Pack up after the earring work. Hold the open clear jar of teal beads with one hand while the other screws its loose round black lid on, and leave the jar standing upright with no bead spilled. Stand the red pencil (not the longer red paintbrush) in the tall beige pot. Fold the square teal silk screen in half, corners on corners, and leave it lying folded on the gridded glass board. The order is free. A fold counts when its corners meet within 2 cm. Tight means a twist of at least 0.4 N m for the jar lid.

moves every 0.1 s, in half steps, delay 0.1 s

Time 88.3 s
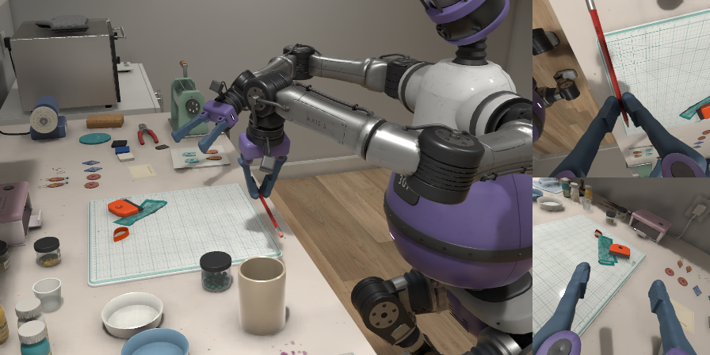C523 R453615566436544436429500571086e523589674 L496615501488596526407498463005e569580445

L495422447530488512500
L495426447532486513500
L496430444532486513500
L494442437529486514500
L495454429526484515500
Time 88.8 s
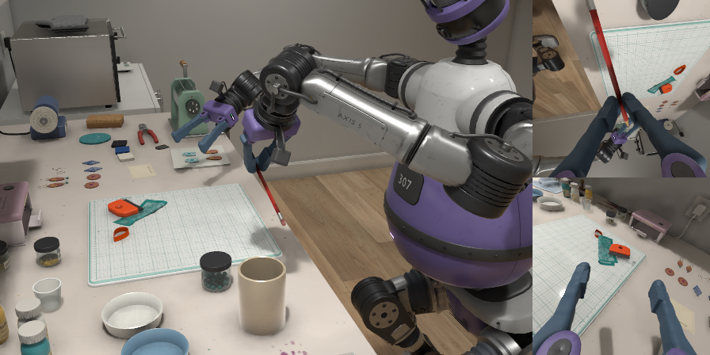C523 R453615566436544436429500571086e523589674 L495596487473584548412499453005e578581437

L495466420526484517500
L497474416525484519500e556518466
L495478416525484519500
L495478414525482519500
L495480414525482519500
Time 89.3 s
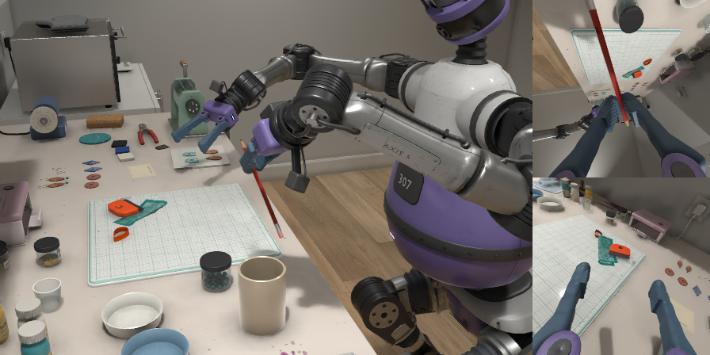C523 R453615566436544436429500571086e523589674 L493587462450562561422498438005e594587427

L495478414525484519500
L495478420523486518500
L495484433520486515500
L491496463511490510500
L487508494505496504500
